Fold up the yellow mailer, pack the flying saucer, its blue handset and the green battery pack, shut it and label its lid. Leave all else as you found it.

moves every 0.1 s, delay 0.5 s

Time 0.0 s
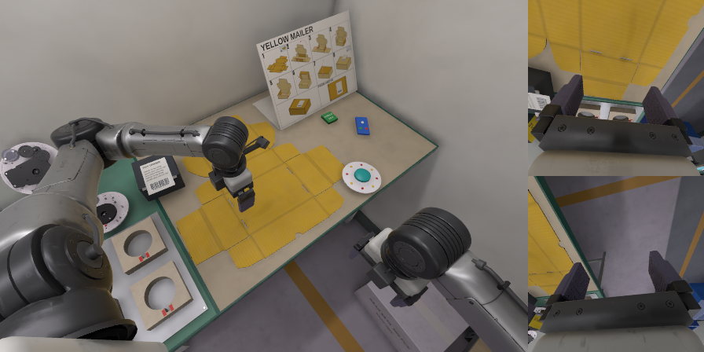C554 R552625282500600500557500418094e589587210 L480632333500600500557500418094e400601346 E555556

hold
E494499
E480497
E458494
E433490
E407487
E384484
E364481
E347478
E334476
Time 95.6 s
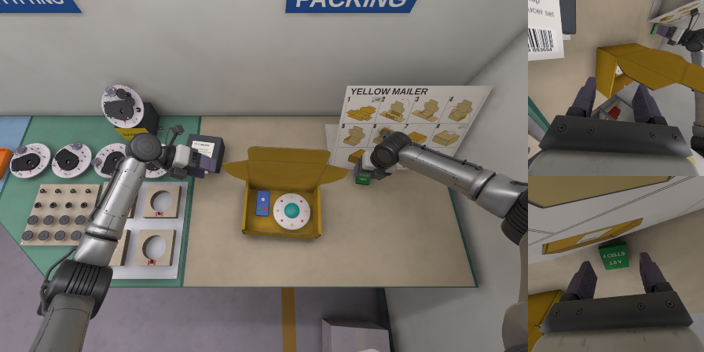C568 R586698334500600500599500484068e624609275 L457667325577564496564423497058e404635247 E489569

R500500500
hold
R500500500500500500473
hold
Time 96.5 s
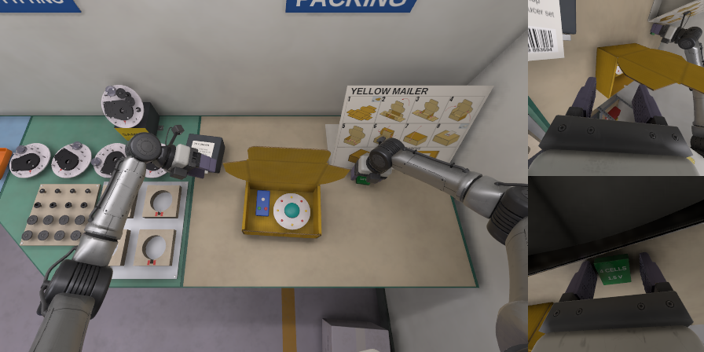C568 R586706334500600500599500484068e620613276 L457666325577564496564423497058e404635247 E489569

hold
R500486500500500500493
R499471498500500500504
R495458487500499500500
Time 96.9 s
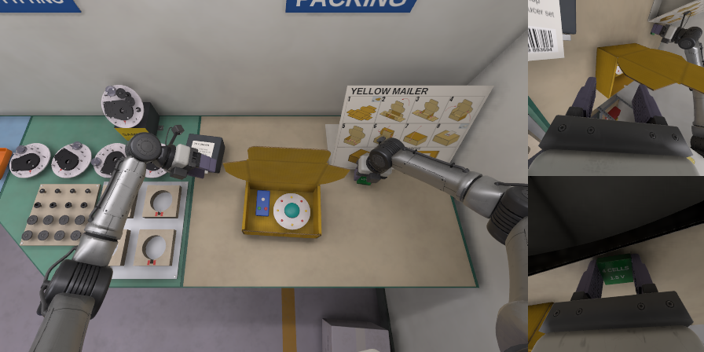C568 R586706334500600500599500484045e620613276 L457666325577564496564423497058e404635247 E489569

R489454473500498501500
R483461461500498501500
R479472453499498501500
R476482448499497502500
R474489446500497502500
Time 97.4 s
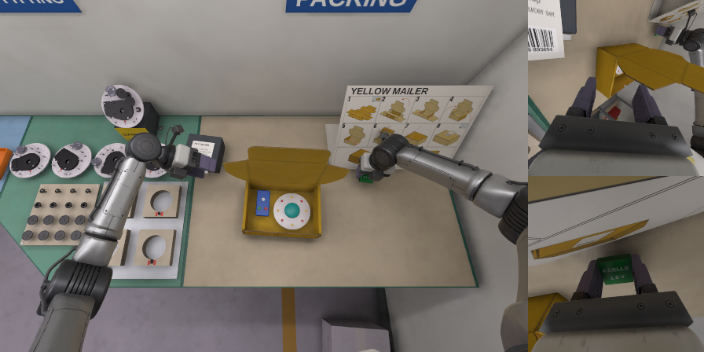C568 R585695332500600500599500485045e626607274 L457666325577564496564423497058e404635247 E489569

R468493451500498502500e503501494
R461494460499498502500
R450497477
R441500490
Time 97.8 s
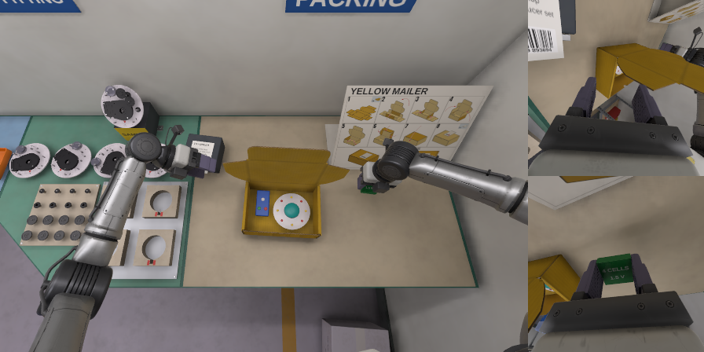C568 R578682316499600500599501488045e633600269 L457666325577564496564423497058e404635247 E489569

R436501496500499501500
R436501497e455532525
R437501496e451529524
R438501497e448528521
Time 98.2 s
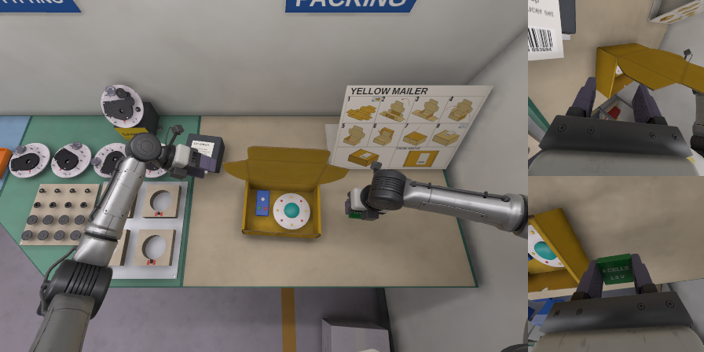C568 R563679297496600500600504491045e635601266 L457666325577564496564423497058e404635247 E489569

R438502496500499501500e446526518
R438502496e444523516
R438504496e442520512
R442506496e445516508
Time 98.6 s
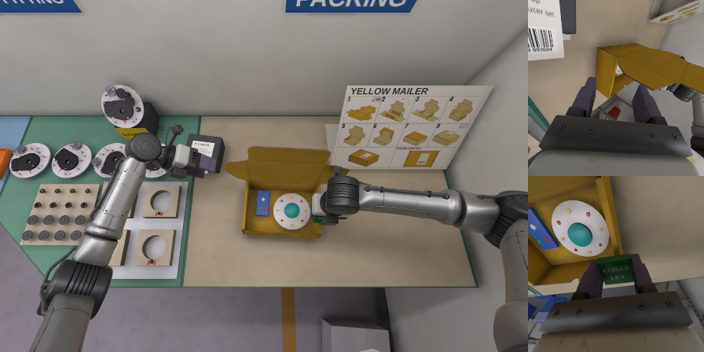C568 R536680295495600500600505492045e619615275 L457666325577564496564423497058e404635247 E489569

R464504497
R488501499
R502500501
hold
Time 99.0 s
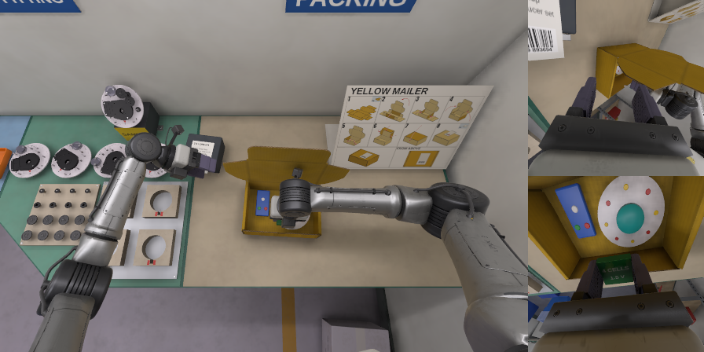C568 R509681293495600500600505493045e595626284 L457666325577564496564423497058e404635247 E489569

hold
hold
hold
R500500500
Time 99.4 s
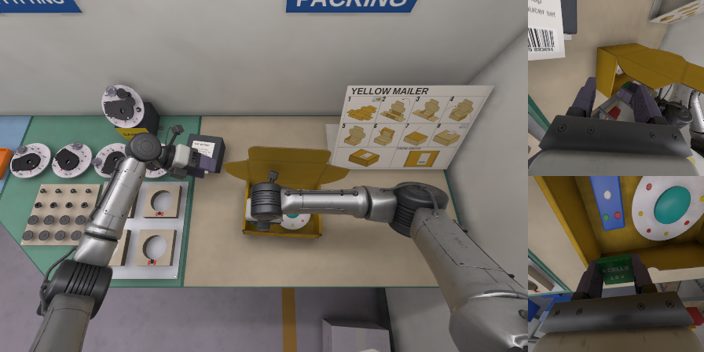C568 R496682292495600500600505493045e580631286 L457666325577564496564423497058e404635247 E489569

hold
hold
hold
R500512500
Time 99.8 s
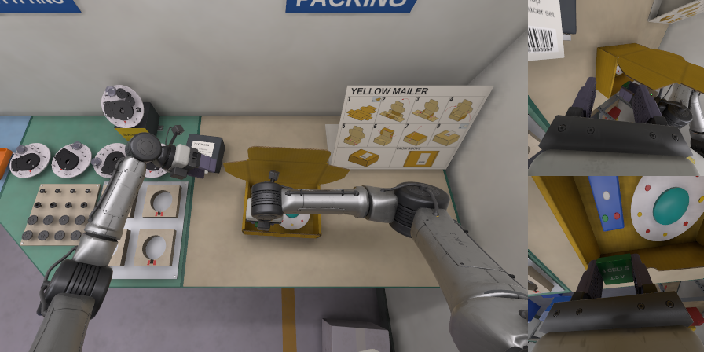C568 R496682292495600500600505493045e580631286 L457666325577564496564423497058e404635247 E489569

R500525500
R500531500
R500532500
R500531500
R500529499
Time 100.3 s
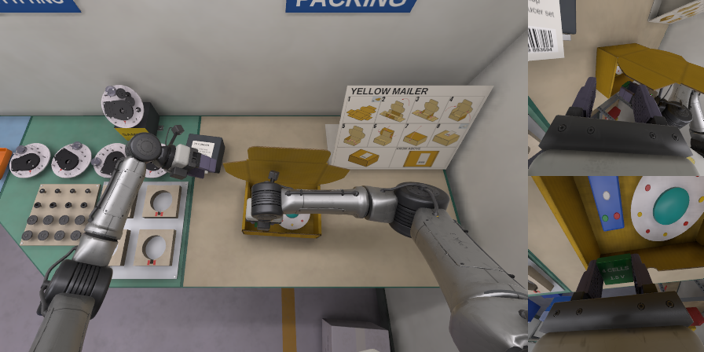C568 R496682292495600500600505493045e580631286 L457666325577564496564423497058e404635247 E489569

R500522500
R500515500
R500507500
R500502500
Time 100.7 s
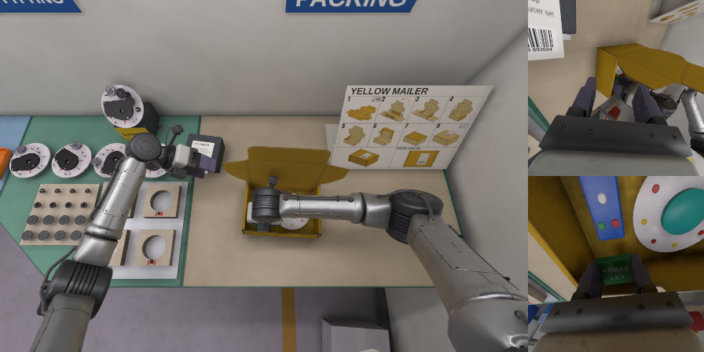C568 R496695293495600500600505493045e578634282 L457666325577564496564423497058e404635247 E489569

hold
hold
R500500500500500500510
R500500500500500500508
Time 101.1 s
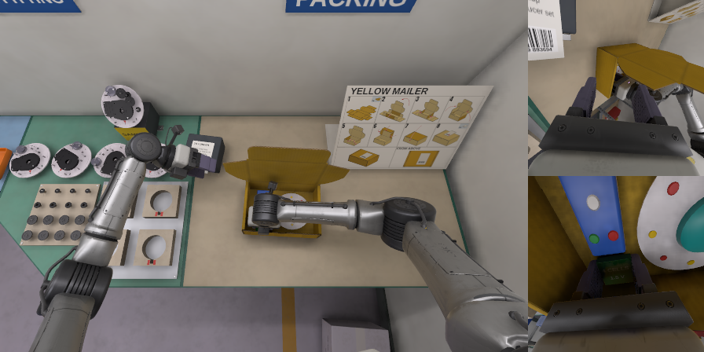C568 R496705292495600500600505493045e577637279 L457666325577564496564423497058e404635247 E489569

hold
hold
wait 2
R500491500e502495506
R500476500
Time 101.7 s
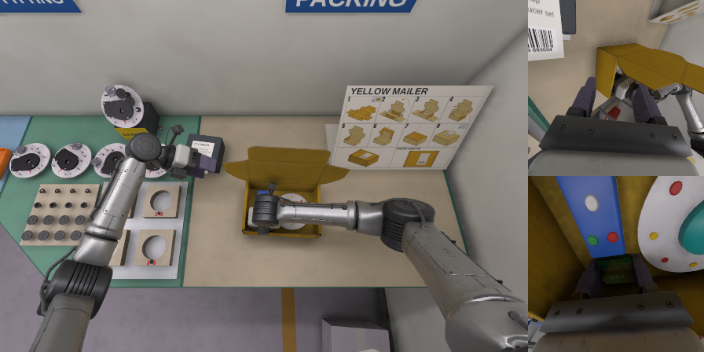C568 R496705292495600500600505493052e576638279 L457666325577564496564423497058e404635247 E489569

R500461501
R500453501
R511457501500500501500
R530469502500500505500
R548481504501500507500e558480494
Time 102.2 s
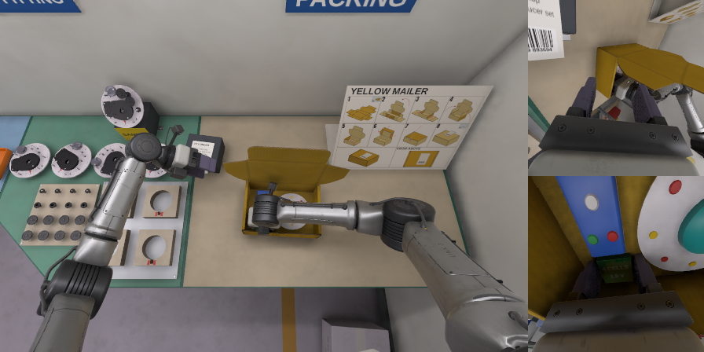C568 R496704292495600500600505493053e577637280 L457666325577564496564423497058e404635247 E489569

R558489504500500509500
R560491506500500510500
R559491505500500510500
R558490505501500511500
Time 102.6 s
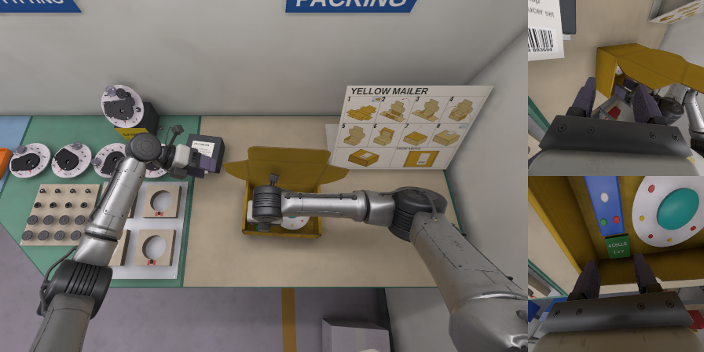C568 R498686292494600500600506493053e582632284 L457666325577564496564423497058e404635247 E489569

R558489507501500512500
R555486510501500516500e551450472
R551482514501499520500
R546481516501500521500
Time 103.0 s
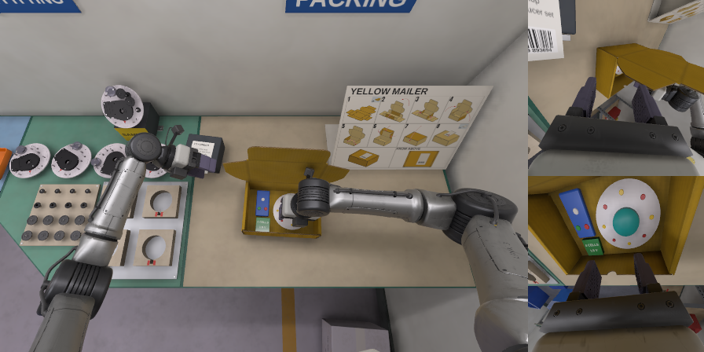C568 R520679294481598501598519493053e609622278 L457666325577564496564423497058e404635247 E489569

R540482516501501520500e524467475
R535484515501500519500e516482476
R526490527502500518500e505500487
R514500546502500518500
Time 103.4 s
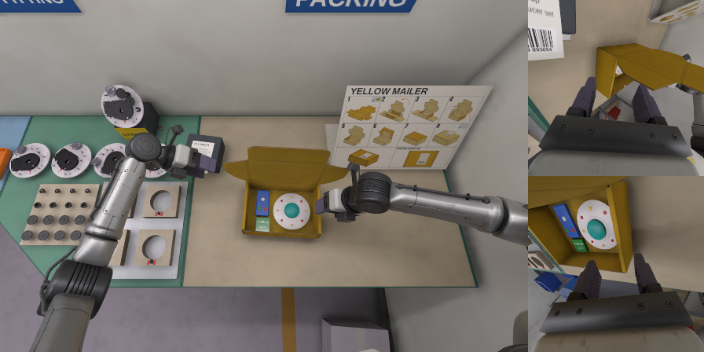C568 R545674297462593502592538494053e633604266 L457666325577564496564423497058e404635247 E489569

R503503543501500513500
R499502519500500506500
R499500502
hold
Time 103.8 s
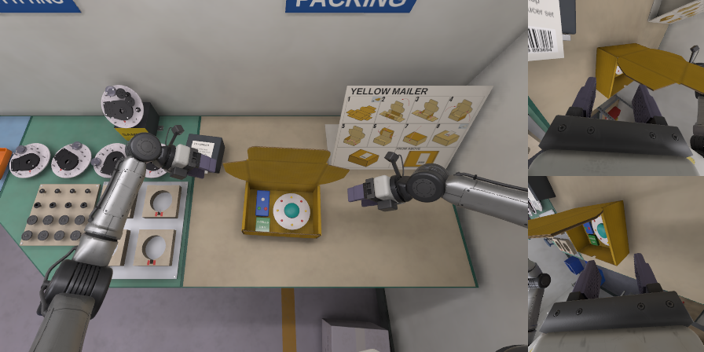C568 R563666304437577504577563494053e645589255 L457666325577564496564423497058e404635247 E489569

R499500500501500500505
R496500501 L503500501
R492500501500499500500 L508500500500501500500
R490500501 L510500500
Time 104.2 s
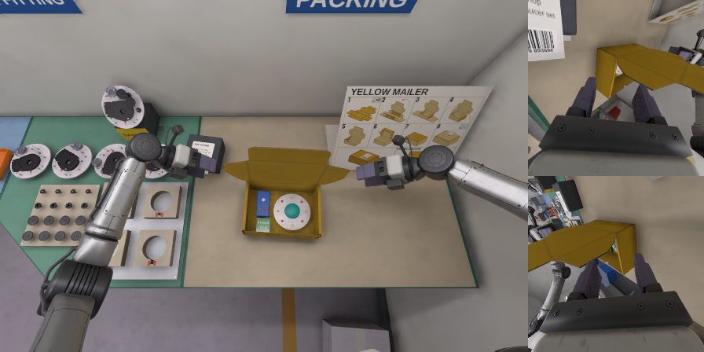C568 R568666319424564505564577495053e642597256 L457666325577564496564423497058e404635247 E489569

R491500501 L508500500
R492500500 L507500499
R492500500 L507500499
R494500498 L506500497
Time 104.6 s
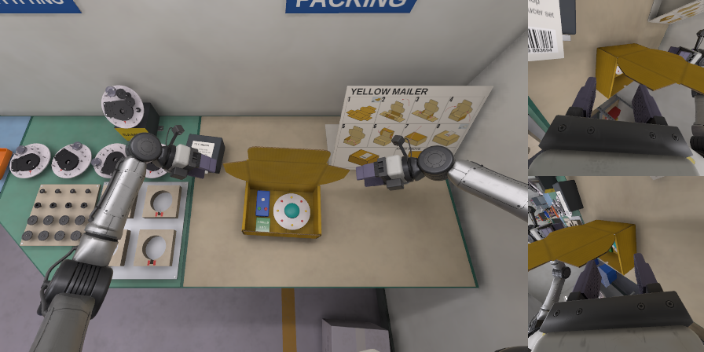C568 R567666318424564506564577496053e642597256 L458666325577564496564423497058e404635247 E489569

R496500493 L503500493
R496501487 L503500487
R495502483 L504501483
R494502481 L505502481
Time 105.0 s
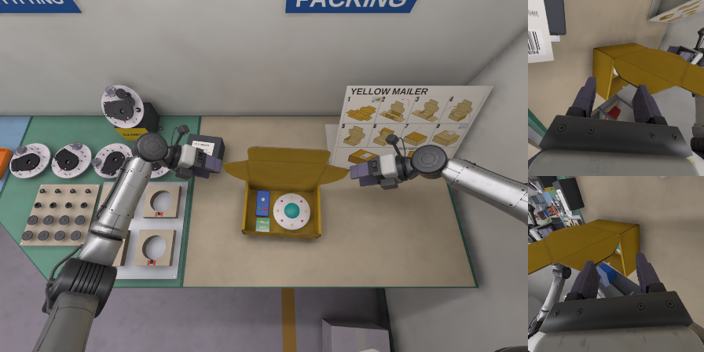C568 R563666319424564505564577496058e640599258 L461667325577564496564423496058e406635247 E489569

R492503480 L506502480
R490503481 L509503480
R488503482 L511503482
R487504487503496499500 L513503486503503501500
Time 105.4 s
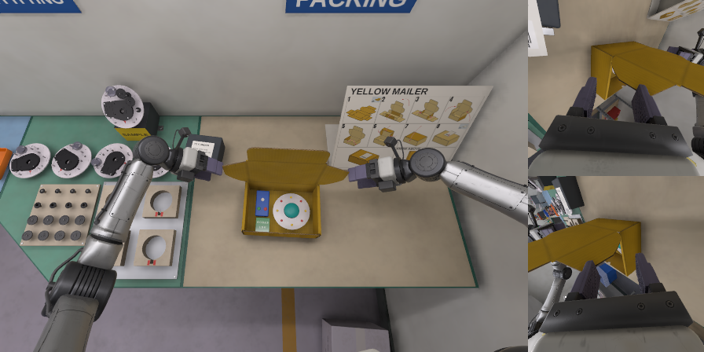C568 R562666316424564505564577496057e641598257 L462666322577564496564423496057e405636245 E489569

R486504493509491499500 L514504491509508500500
R487504498515487499500 L513504497515513500500
R488503501519484498500 L512504501519516500500
R490502504521482498500 L511502503522518499500
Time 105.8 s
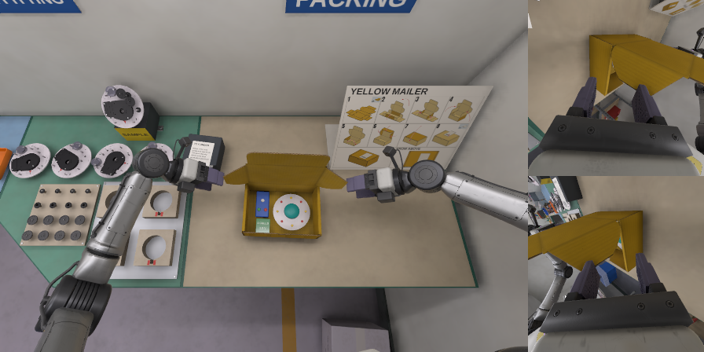C568 R559667309423564505564577496058e643596254 L464667314577564496564423496057e402639238 E489569

R490500506523480498500 L511500504524520499500
R491499507525480498500 L510499506525521499500
R491498509525479498500 L510498509525521499500
R491497510525479499500e494506507 L510497509524520499500
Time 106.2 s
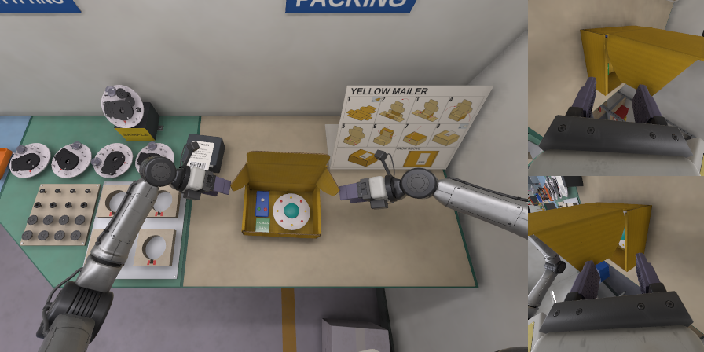C568 R554668305423564505564576513058e642599254 L468668310577564496562424480058e403640236 E489569

R491496511525480499500 L510496510525520499500
R490495510525480498500 L511495509525520499500
R489495509525479498500 L512495507525520499500
R488494509525479499500 L513494507525521499500
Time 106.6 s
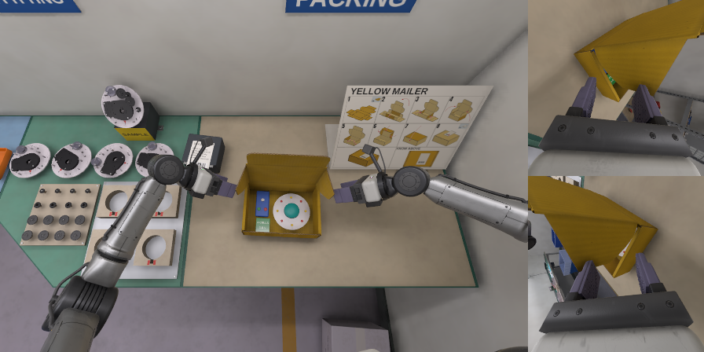C568 R550668307424564504556562555058e639602256 L473668312577564495548438438058e405640239 E489569

R488493508524480499500 L513493506525521499500
R487493506520485499500 L514493504520515499500
R485495503513494499500 L516496502513506499500
R484498501506499499500 L516498500506501500500
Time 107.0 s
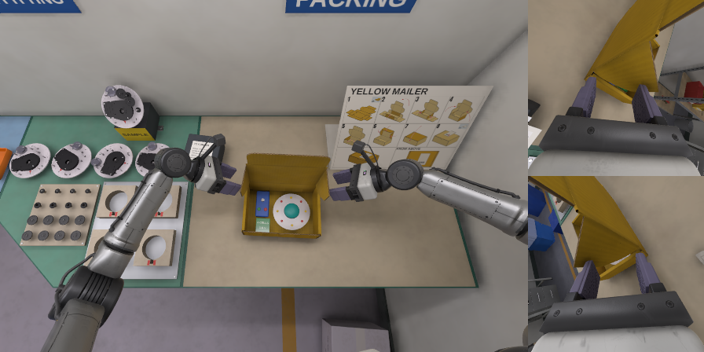C568 R546666312424565504530529591058e636606259 L478666316577564496520470407058e408638245 E489569

R484500501 L516500499502500500500
R486500501 L513500500
R490500501 L509500500
R494500500 L506500499
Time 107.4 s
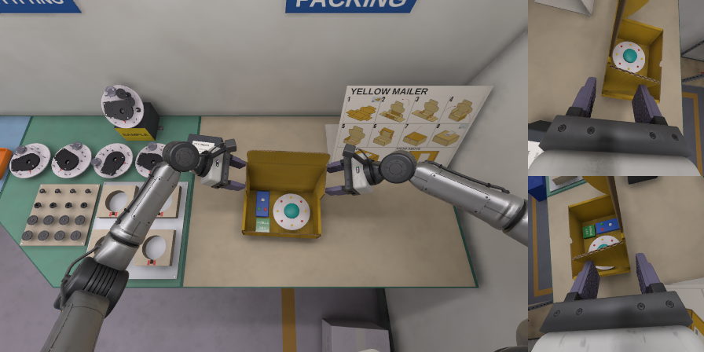C568 R541663315423564505507500600058e634608261 L483663318577564496495500400058e410638247 E489569

hold
hold
hold
hold
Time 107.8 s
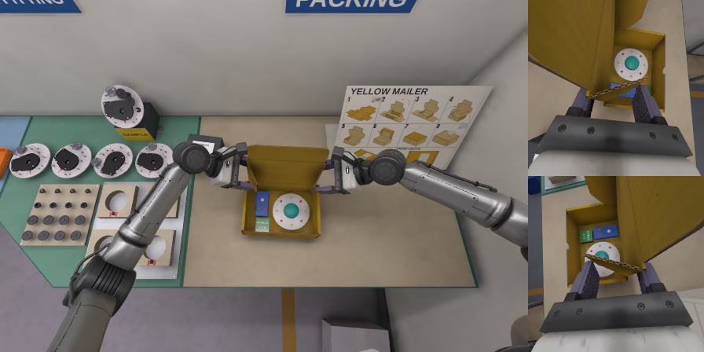C568 R535663316424565507505495600059e631611263 L489663318577564499494505400058e413639248 E489569

hold
R501501500
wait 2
R500500501500500500468 L500500501500500500460
L500500502500500500460
R500500502 L500500503500499500460
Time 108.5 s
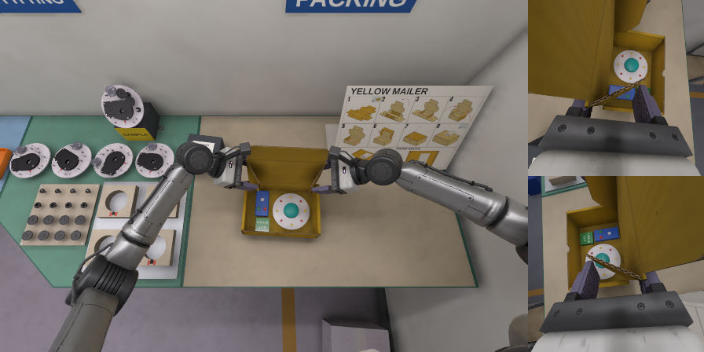C568 R533663316424565507505495600058e630612263 L491663318577564499494505400058e414639248 E489569

L500500504
L501500504500500500490
L501500504500500500490
R499500500501500500494 L500500504500500500490
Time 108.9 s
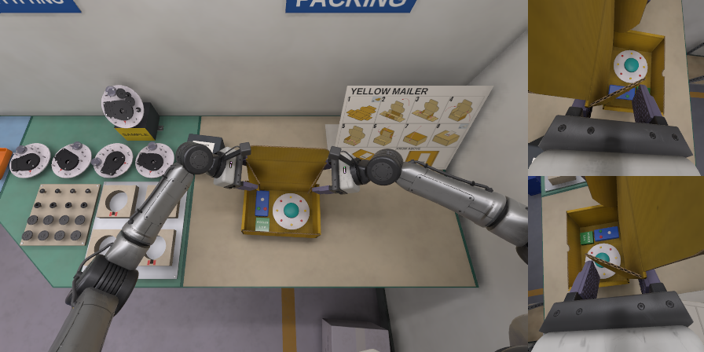C568 R533663316424565507505495600058e630612263 L491663318577564498494505400058e414639248 E489569

L500500503501500500490
L500499503501500500476
hold
hold
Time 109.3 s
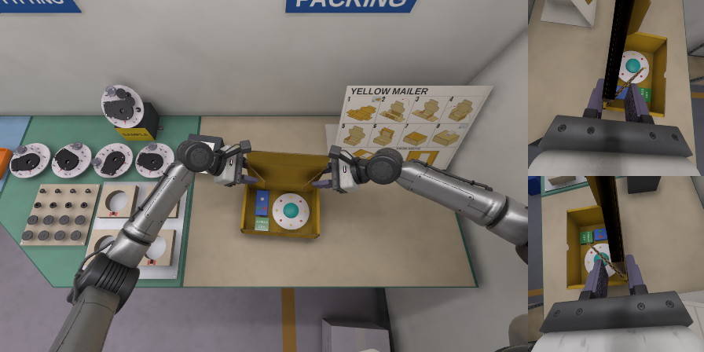C568 R533663316424565507505495600028e630612263 L491663320577564498494505400028e415638249 E489569

L500500500500499500500
hold
hold
L500500501
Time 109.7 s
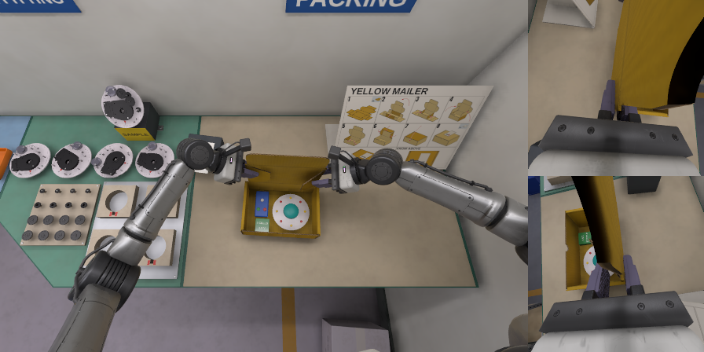C568 R533663316424564508505494600025e630612263 L491663321577564498493505400007e415638250 E489569

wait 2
R500501495505501500500 L500500496506499500500
R500503490512501500500 L500501490512499499500
R500505485517500499500 L499504485517499499500
R499506483520500499500 L499505483520499499500
R499508483521500499500 L499506483521499499500
R499509482522500499500 L499508482522499498500
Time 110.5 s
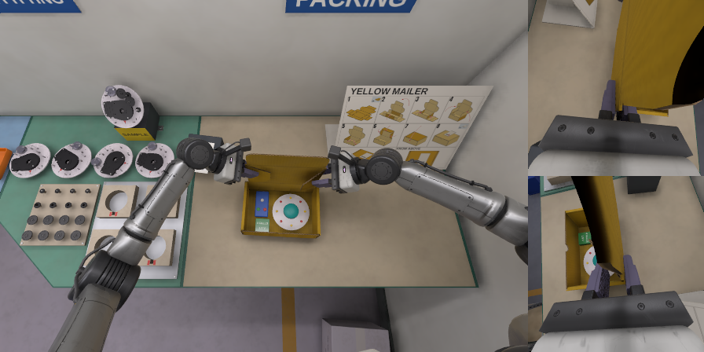C568 R533663316424565508505495600025e630612264 L491663321577564498493505400007e415638250 E489569

R499510483522500499500 L499509483522499498500
R499511485522500499500 L499510485521499498500
R499512487520500499500 L499510487520499498500
R499512489518501499500 L500510489517499498500
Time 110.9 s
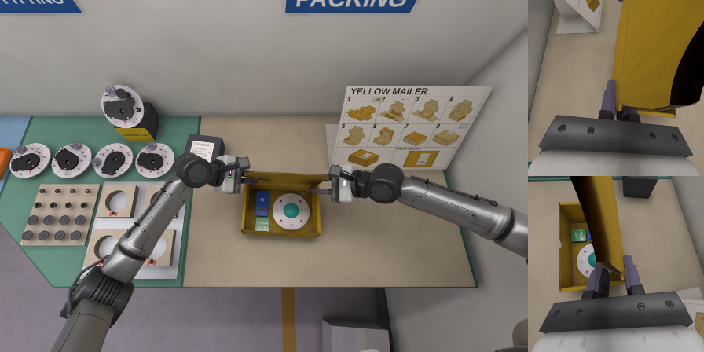C568 R533665310425561525505468595025e634613255 L490664315578561516494533406007e410643237 E489569

R500508494511501500500 L500506494510499499500
L500502498
hold
L501500502500499499500
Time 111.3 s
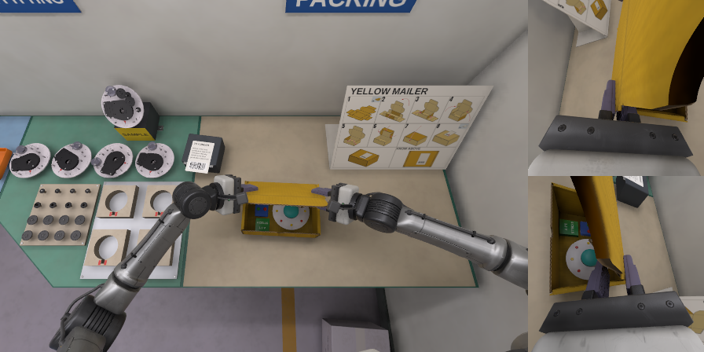C568 R533668304426553541504442582025e633619244 L490667308579553532494558419007e407646226 E489569

L500500500
hold
R505497496500500500540
R516491489500500500540
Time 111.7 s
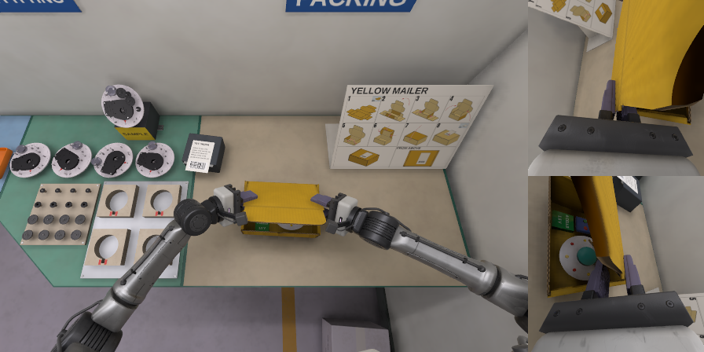C568 R532672301426545550504429571025e631625234 L490670305579546541495571429007e406648220 E489569

R524485487499501499540 L500501500501499499500
R525481494496502496540 L501502499503499499500
R522478507492503492540 L501504497506500499500
R519476522488505488536 L501506495509500498500
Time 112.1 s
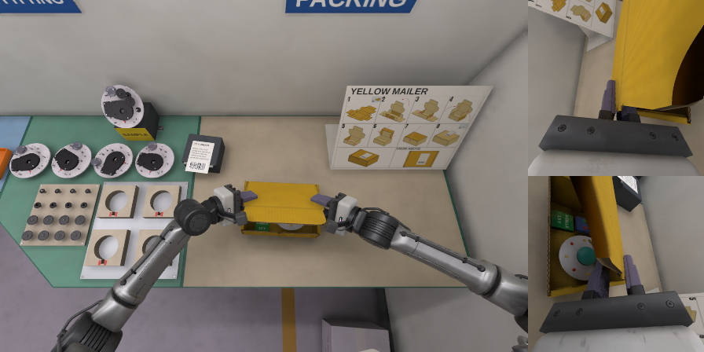C568 R532672301426545550504429571025e631625234 L490670305579546541495571429007e406648219 E489569

R508478526485507485500 L501507495510500498500
R486485517484507484500 L500507495510500499500
R466491507484507483500 L499506495508500499500
R455495501483507483500
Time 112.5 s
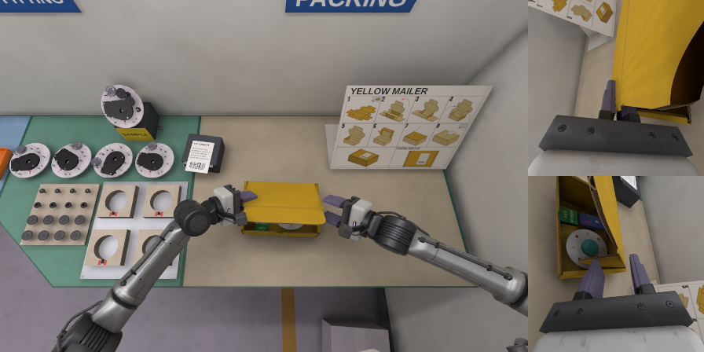C568 R541666297428549549503431573046e638617231 L490670305579545542496572431007e406648219 E489569

R452495497483507483500 L499501499
R452496493484507483500
R452496485485507484500
R452496476485507484500
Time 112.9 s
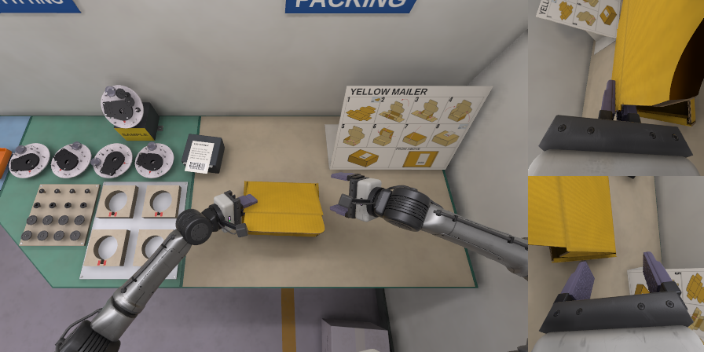C568 R543657306445572542498448585082e638612244 L490673303579538548496581442007e405648215 E489569

R456498472484506484500e431513530
R464501474484507484500e442500531
R476502481487506486500e459494525
R489501490493503492500
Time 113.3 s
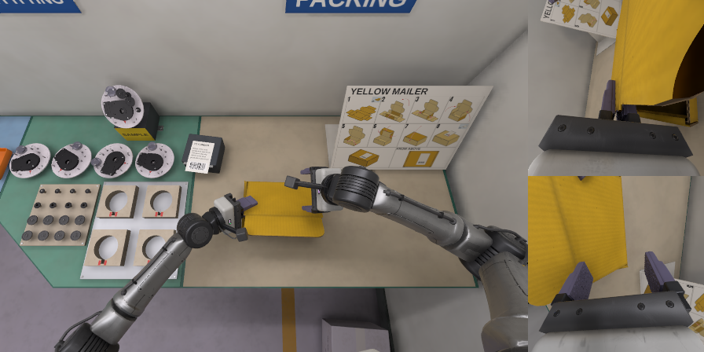C568 R523655305469591527497471596082e611632263 L490674302579536549497583444007e405649214 E489569

R498501497
hold
hold
R500506499e504499501
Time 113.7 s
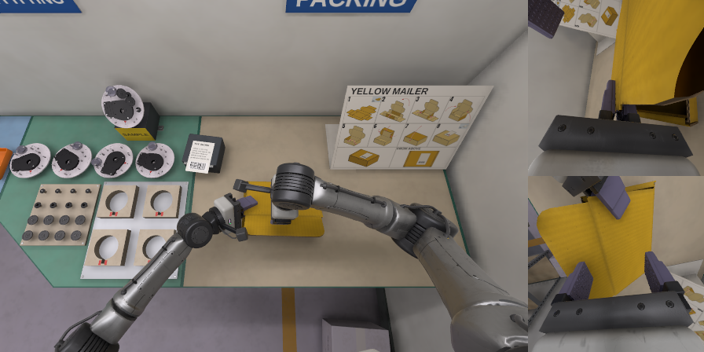C568 R504654294493600506504494600082e582638277 L490674302579536549497583444007e405648214 E489569

R500511498e506497501
R500513496e506497501
R500513494e506498501
R500515491e507497502
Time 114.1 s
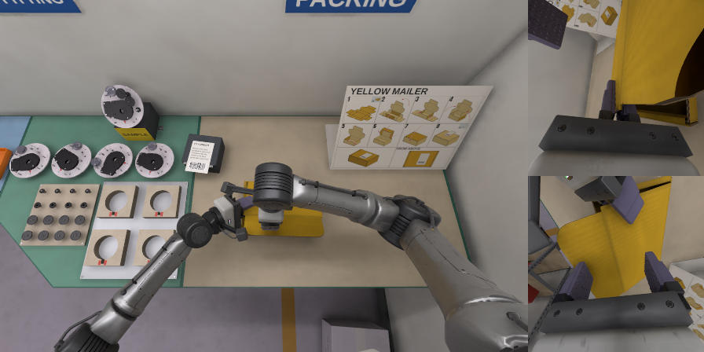C568 R501654292501600500506500600082e577637280 L490674302579536549496583444007e405648214 E489569

R500518490e507495504
R500521492e507494505
R500522496e506494505
R500519505e504495504
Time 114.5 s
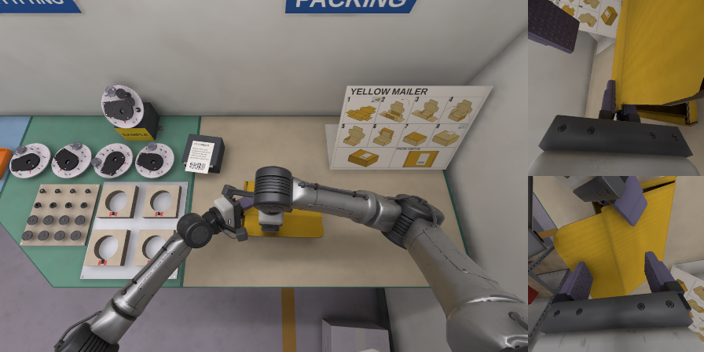C568 R501658291500600500506500600082e578636280 L490674302579536549496583444007e405648214 E489569

R501517514
R501514518
R502512518
R501511518
